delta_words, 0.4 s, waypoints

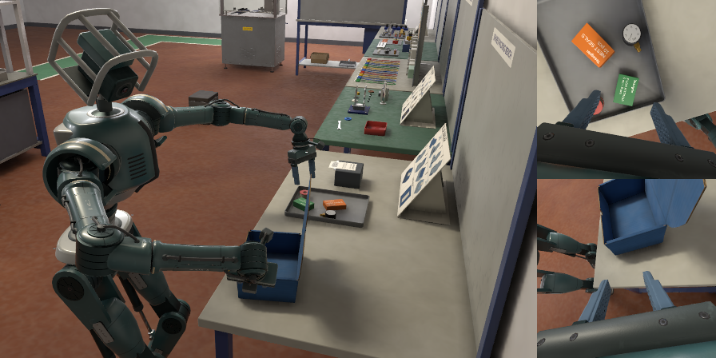R -29 727 967, -1 75 66, 99 10 -10, 50. L 150 774 1674, 14 98 -13, -72 1 -69, 78. Base. Camera 903, 1 42 91, 100 -1 0

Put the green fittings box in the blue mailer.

R right 0 L down 104 near 1
